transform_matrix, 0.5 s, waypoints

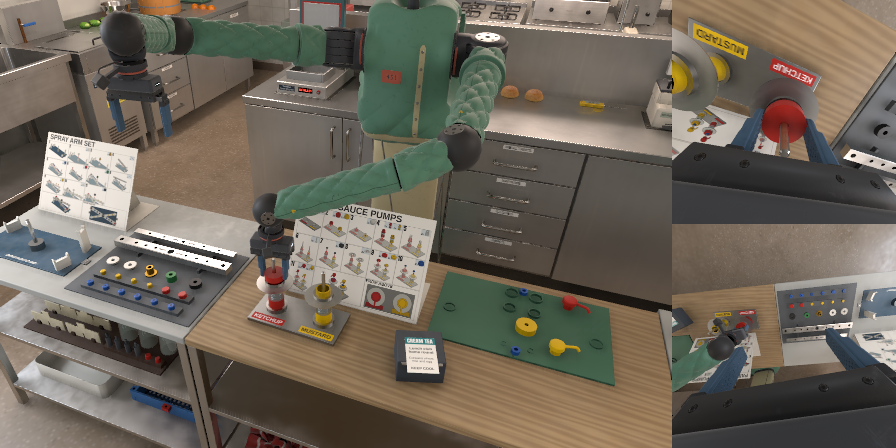R 862 -517 584, 0 0 -100, 0 -100 0, 110. L 777 -263 143, 0 -1 -100, 0 -100 1, 54. Base. Camera 1820 171 1044, -81 -20 -55, -24 97 0
right matrix: 1.000 0.000 -0.001 0.862 0.000 -1.000 -0.001 -0.517 -0.001 0.001 -1.000 0.584; gripper: 0.110
left matrix: 1.000 0.002 -0.003 0.777 0.002 -1.000 -0.006 -0.263 -0.003 0.006 -1.000 0.143; gripper: 0.054
base: 0.000 0.000 0.000

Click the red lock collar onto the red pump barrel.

right matrix: 1.000 0.001 0.000 0.863 0.001 -1.000 -0.002 -0.518 0.000 0.002 -1.000 0.584
left matrix: 1.000 0.002 -0.003 0.777 0.002 -1.000 -0.007 -0.263 -0.003 0.007 -1.000 0.138; gripper: 0.045
base: 0.000 0.000 -0.001
